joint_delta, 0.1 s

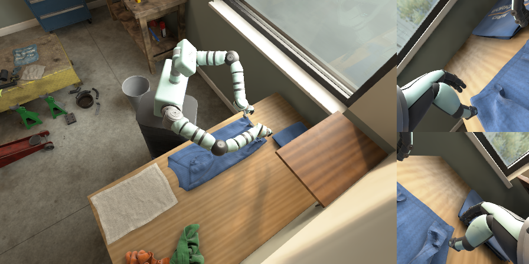R joints 83 46 -72 70 92 -53 26, 676 -126 84, 3 1 -100, 84 54 3, 44, tips 13 11 104, 18 67 105, 3 68 105. L joints 117 25 -114 87 -126 85 -79, 562 35 82, 0 0 -100, -81 -59 0, 44, tips 13 -11 105, 18 -68 105, 4 -68 105. Torso joints 205. Base. Camera 291 -851 1342, -4 48 -88, 99 13 3

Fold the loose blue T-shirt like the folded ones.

R510460509425555480428501t500500500i500500500 L502494501499496496501499t500500500i500500500m500500500 B500500500
